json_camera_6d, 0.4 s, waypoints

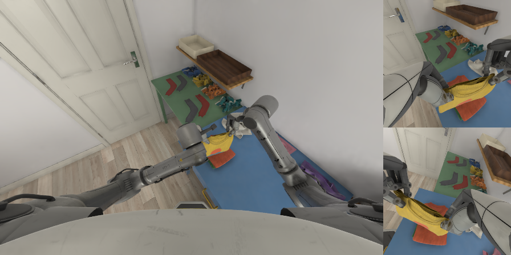R 198 27 673, -12 80 59, -31 -59 74, 0, tips 17 39 135, 18 59 136, 7 48 69, -11 46 61. L 77 66 655, 52 55 65, 31 59 -75, 0, tips 17 -40 135, 18 -58 136, 7 -49 69, -11 -47 61. Base. Head 0 54. Camera 1619, 0 -58 -81
{"right": {"position": [0.198, 0.027, 0.673], "rotation": [-0.944, 0.096, -0.317, -0.310, -0.593, 0.743], "gripper": 0.000, "thumb": [0.017, 0.039, 0.135], "index": [0.018, 0.059, 0.136], "middle": [0.007, 0.048, 0.069], "ring": [-0.011, 0.046, 0.061]}, "left": {"position": [0.077, 0.066, 0.655], "rotation": [0.796, -0.589, -0.138, 0.308, 0.591, -0.745], "gripper": 0.000, "thumb": [0.017, -0.040, 0.135], "index": [0.018, -0.058, 0.136], "middle": [0.007, -0.049, 0.069], "ring": [-0.011, -0.047, 0.061]}, "base": [0.000, 0.000, 0.000], "head": [0.001, 0.943]}

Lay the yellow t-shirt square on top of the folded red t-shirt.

{"right": {"position": [0.236, 0.032, 0.671], "rotation": [-0.915, 0.171, -0.365, -0.398, -0.529, 0.749], "gripper": 0.000, "thumb": [0.018, 0.048, 0.132], "index": [0.019, 0.051, 0.133], "middle": [0.007, 0.048, 0.069], "ring": [-0.011, 0.046, 0.061]}, "left": {"position": [0.119, 0.083, 0.649], "rotation": [0.743, -0.666, -0.067, 0.400, 0.523, -0.752], "gripper": 0.000, "thumb": [0.018, -0.050, 0.132], "index": [0.019, -0.049, 0.133], "middle": [0.007, -0.049, 0.069], "ring": [-0.011, -0.047, 0.061]}, "base": [0.000, 0.000, 0.001], "head": [0.000, 0.943]}
